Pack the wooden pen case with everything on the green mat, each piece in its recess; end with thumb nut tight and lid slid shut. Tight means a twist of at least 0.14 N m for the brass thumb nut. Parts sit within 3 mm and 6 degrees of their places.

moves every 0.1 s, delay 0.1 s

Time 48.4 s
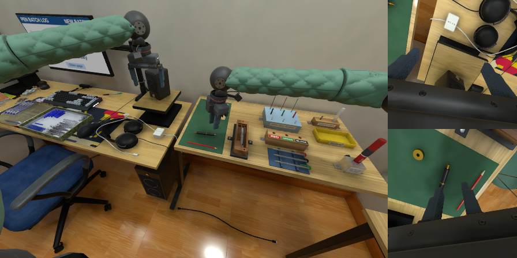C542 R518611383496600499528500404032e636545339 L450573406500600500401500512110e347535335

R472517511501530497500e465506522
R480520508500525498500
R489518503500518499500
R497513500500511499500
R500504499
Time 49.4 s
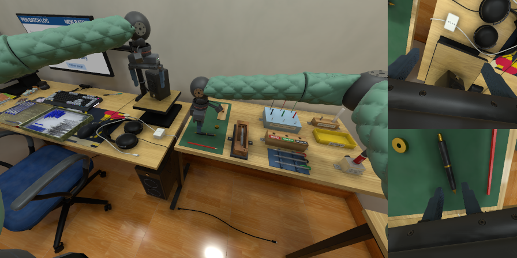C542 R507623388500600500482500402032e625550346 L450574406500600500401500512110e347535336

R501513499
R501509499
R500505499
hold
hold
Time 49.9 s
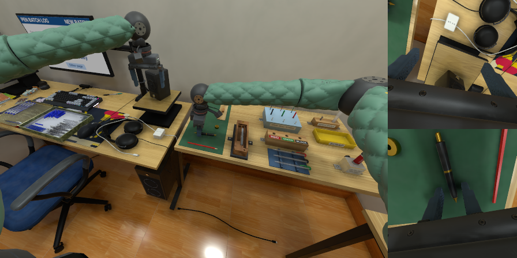C542 R507629388500600500482500402032e624553346 L450574406500600500401500512110e347535335

hold
R501499499501500500478
hold
hold
R501498499
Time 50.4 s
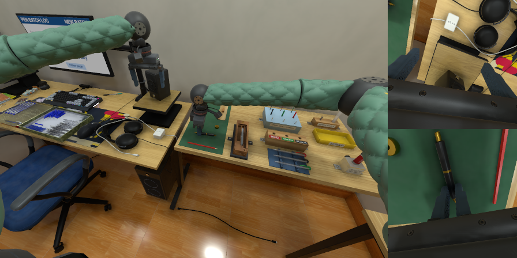C542 R507629388500600501482501402011e624553346 L450574406500600500401500512110e347535335

R501492499500502501500
R501481499500507502500e500493500 Le504502504
R503471499500515502500
R507465498501523503500
R513465498502528504500
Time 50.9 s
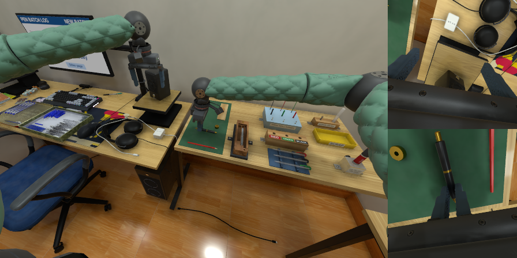C542 R508619388497600501462500407011e628548344 L450574406500600500401500512110e347535335

R521467499502530504500
R528474499502531504500e524490484
R532482498503530503500
R536487498504530503500
R537493497503530503500
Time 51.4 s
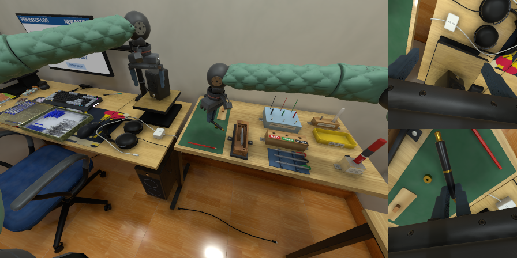C542 R523607388494599510418500442011e643542334 L450574406500600500401500512110e347535335

R539496498503530502500
R538498499504529501500e524500480
R539499498504530501500e522499480
R539499498504530501500
R540501498504530500500
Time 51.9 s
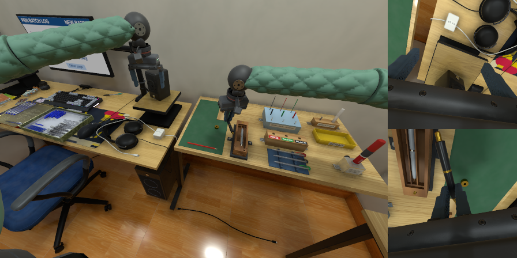C542 R543607387499598519400500495011e657542321 L450574406500600500401500512110e346535335

R538502498504529499500
R530506498503523499500
R515511498502511500500
R505511499e501505500
hold
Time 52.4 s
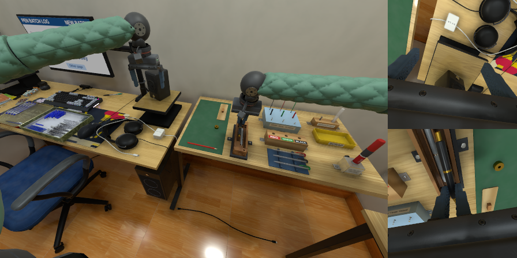C542 R555611387506597523404500527011e663544315 L450574406500600500401500512110e346535336

hold
hold
R501508499
R501516499
R501514499
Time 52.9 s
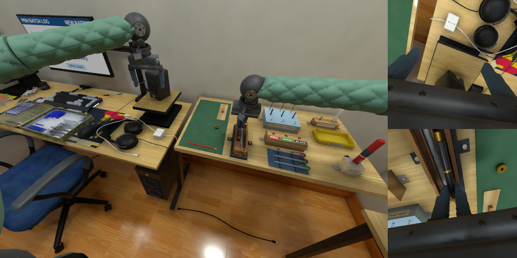C542 R555615387506597522404500527011e663546316 L450574406500600500401500512110e346535336

R500506499
R499502497
R499500495
hold
hold
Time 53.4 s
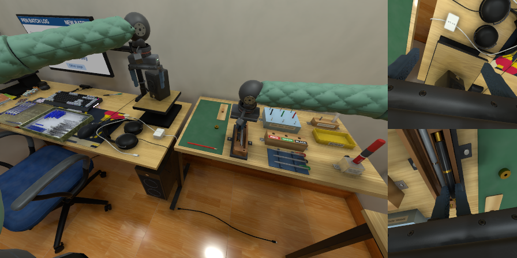C542 R555617386506597523404500527011e663547316 L450574406500600500401500512110e346535336

hold
R501499499500499500515
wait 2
R500499499
R498493498500499500500
R495483497500497500500
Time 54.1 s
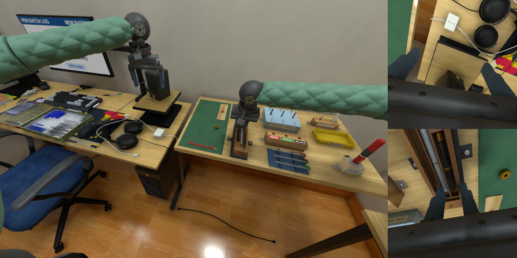C542 R555617386506597523403500526026e663547316 L450574406500600500401500512110e346535336

R484480495499489500500
R468485491497478500500e484493517
R457492488495470500500e478496523
R454496488495468500500e475499525
R455499487495468499500
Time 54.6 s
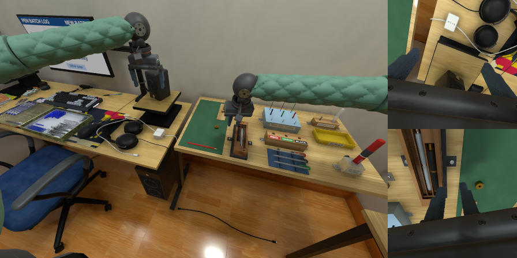C542 R540610382499598518400500490026e655543324 L450574406500600500401500512110e346535336

R456499487495468499500
R457499487495469498500
R457499486496469498500e465503528
R457501486496469498500e464502527
R458505487497468497500e461504527
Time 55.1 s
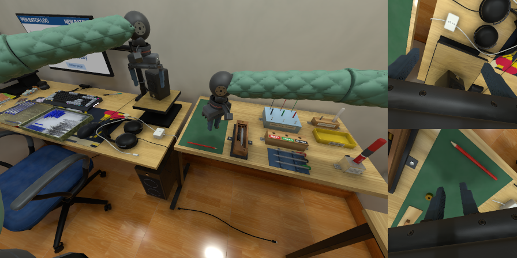C542 R516611375494600507423500436026e638543337 L450574406500600500401500512110e347535335

R462513489497469496500e460510526
R467519491498470496500e462513523 L501498499
R478523493498474497500e471514516 Le504506505
R490521495499482498500
R497514497500490499500
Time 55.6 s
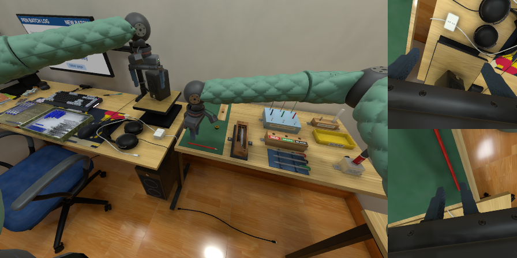C542 R500620371499600500466500406026e622547347 L450574406500600500401500512110e347536336

R500505498500496500500
hold
hold
hold
R500504500
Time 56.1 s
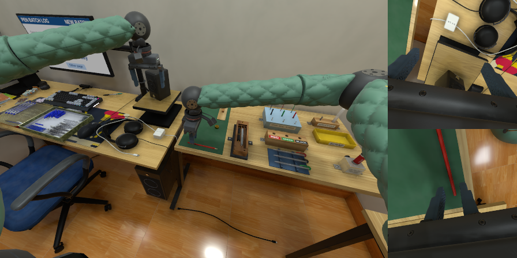C542 R499623370500600500472500404026e622548347 L450574406500600500401500512110e347536336

R501509500
R501512499
R501511499
R501509499
R501504499
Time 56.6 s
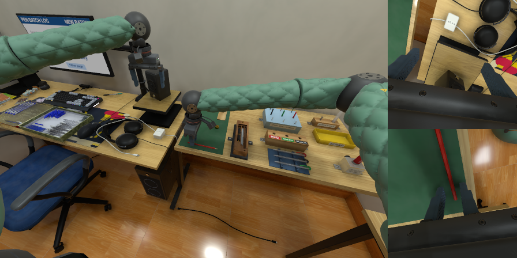C542 R499629371500600500472500404026e621552347 L450574406500600500401500512110e347536336

hold
hold
hold
R501499499500500500480
hold
hold
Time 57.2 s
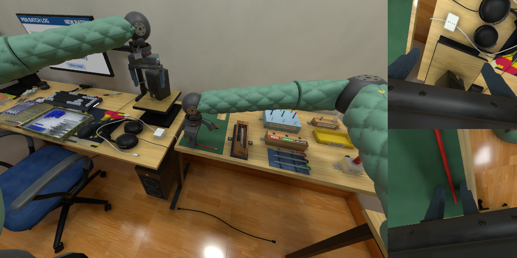C542 R499630371500600500472500404012e621552347 L450574406500600500401500512110e347536336

hold
hold
hold
R501491499501497500500
R501479499501492500496
R506468498500484501500e507484496
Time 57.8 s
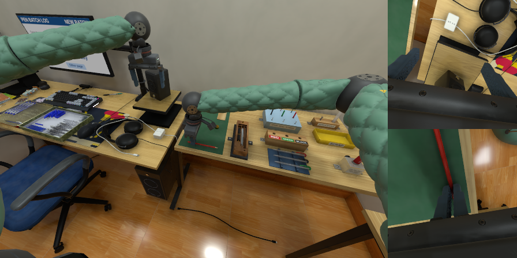C542 R499626371500600501477501403006e622550347 L450574406500600500401500512110e347536336

R514461496500475502500e516483491
R525461495500470502508e526485485
R535469494500468502500e533490480
R543482493499468502500
R546488493499467502500
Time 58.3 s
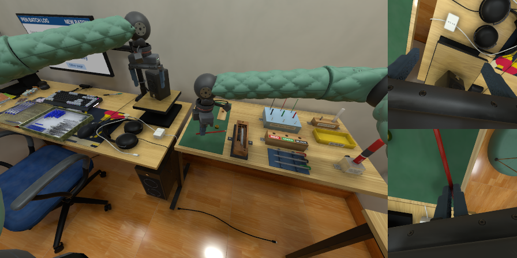C542 R514609369496600499529500404006e637542338 L450574406500600500401500512110e347536336

R548495492499467502500
R548498491498467502500e538509470
R548499491498468502500e535506469
R549499492498467501500e533504469
R548500492498468501500
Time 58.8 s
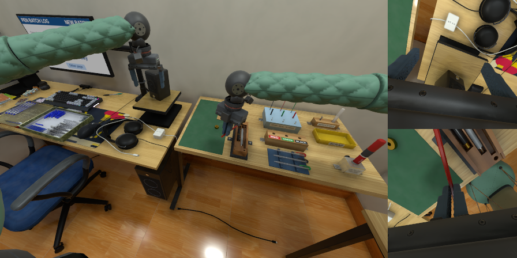C542 R539608365494600493579500439006e659545320 L450574406500600500401500512110e346536336

R545500493498470501500
R538504493498474500500
R526506495499483500500
R513506497500491500500
hold
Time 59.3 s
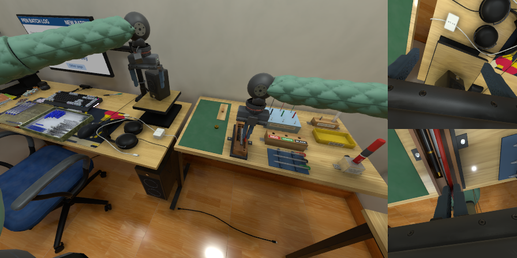C542 R556611363497599489596500473006e668548309 L450574406500600500401500512110e346536336

hold
hold
hold
R500508499
R500516499e496508505
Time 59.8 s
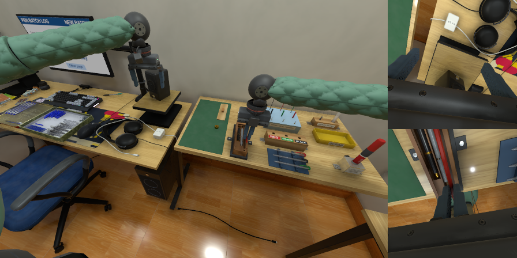C542 R556613363497599489597500474006e668549309 L450574406500600500401500512110e346536336

R501515499e498506503
R501508499
R501503500
R500498502
R500499501
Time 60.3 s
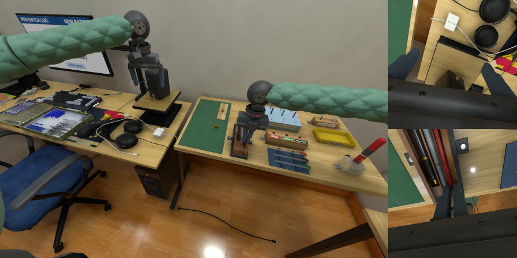C542 R556617363497599489596500474006e668549309 L450573406500600500401500512110e346536336

hold
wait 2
R501499499500500500534
hold
hold
R500498499
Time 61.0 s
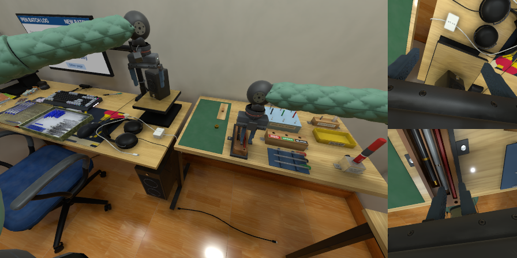C542 R556617363497599489596500474040e668550309 L450573406500600500401500512110e346536336

hold
hold
R499493500
R497483503500499500500
R490480514501496500500
R479485529503491499500
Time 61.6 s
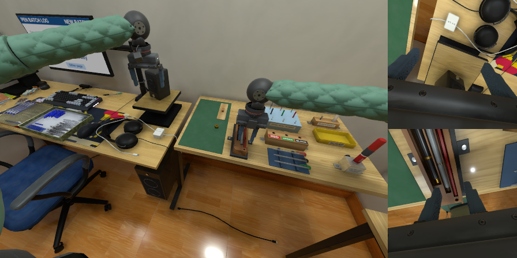C542 R555612365497599489597500475040e666547312 L450573406500600500401500512110e346536336

R472493539503488499500e466497538
R469496543504488499500e464498538
R469499543504488500500e463501536
R469503543504487500500e461503535
R472509540505487500500
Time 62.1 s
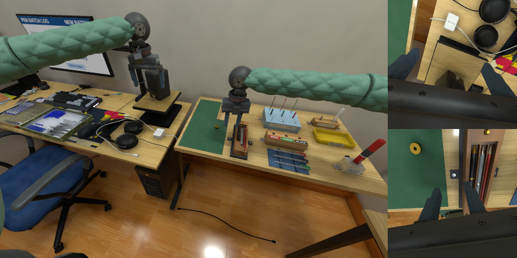C542 R539611386500600494600500496040e648547330 L450574406500600500401500512110e347536335

R476517534505488500500
R483521524504491501500
R492520512502494501500
R498514503502496500500
R500506499
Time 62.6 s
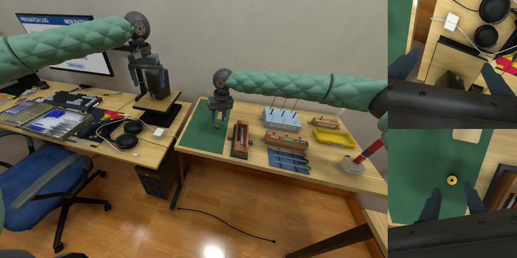C542 R530620400500600499599500514040e639551337 L450574406500600500401500512110e347536335

R501500499
hold
hold
hold
hold
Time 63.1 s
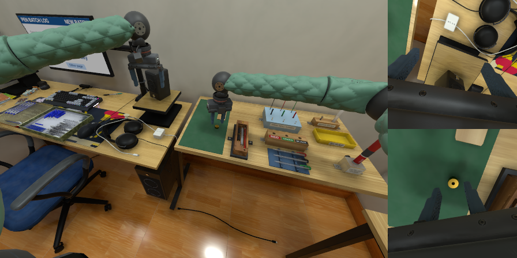C542 R530621400500600500599499514040e639552337 L450574406500600500401500512110e347536335

hold
R501499499
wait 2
R501498499
R501499499
R502505499
R502511499
R502514500
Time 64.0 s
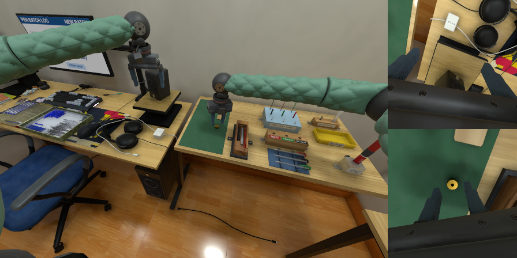C542 R530624400501600500599499514040e639553337 L450574406500600500401500512110e347536336

R501514500e494509504
R500511499e494507504
R500505499500500501500
hold
hold
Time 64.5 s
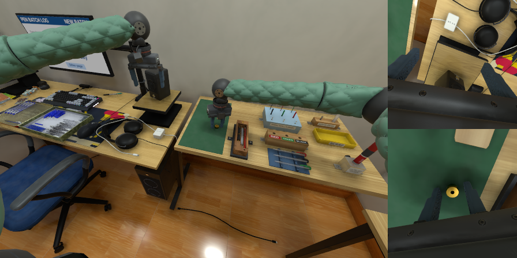C542 R530629400500600500599500514040e639555337 L450574406500600500401500512110e347536335

hold
R501498499500500500460
hold
hold
hold
hold
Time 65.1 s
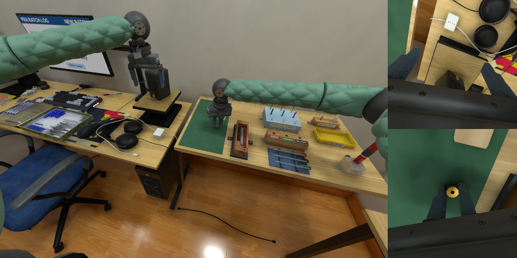C542 R530629400500600500599500514021e639555337 L450574406500600500401500512110e347536335

hold
R500497499
R501488499500499500500
R502477498500498500500
R507467498500495500500
R513462497500492500500e505484496
R525463497500491500500e514484489
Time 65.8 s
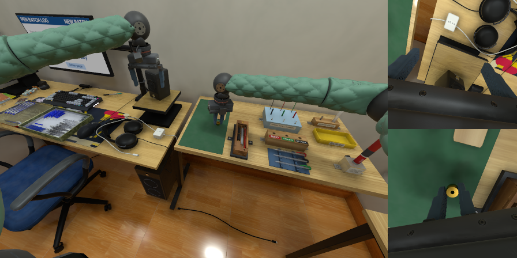C542 R532619400500600500598500520021e642549335 L450574406500600500401500512110e347535335

R535473495500491500500e520490484
R543485495500491500500e524498480
R546494495500491500500e525501478
R542500495500492500500
R536501495500493500500
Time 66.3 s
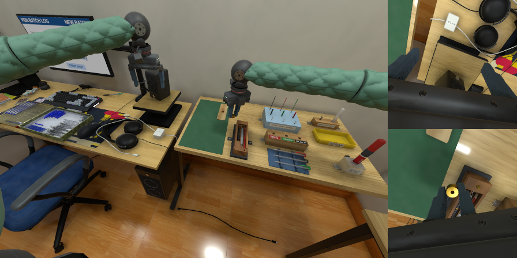C542 R552609398500600500593500536021e656546323 L450574406500600500401500512110e346536336

R525505496500495500500
R515507498500497500500
R505504499
R502501499
hold
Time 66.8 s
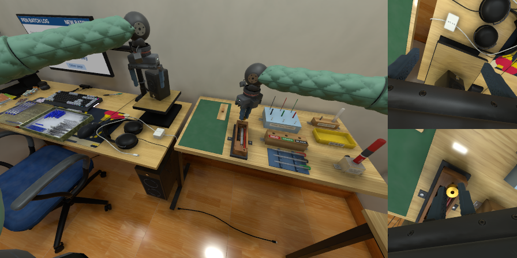C542 R561612397500600500591500542021e660548318 L450574406500600500401500512110e346536336

hold
R500498499
hold
R500498499
R499498499
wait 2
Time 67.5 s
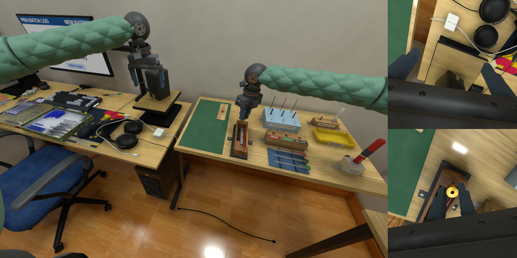C542 R561612397500600500591500542021e660548319 L450574406500600500401500512110e346536336

hold
R501503499
R501508499
R501508498
R500504498
R500501499
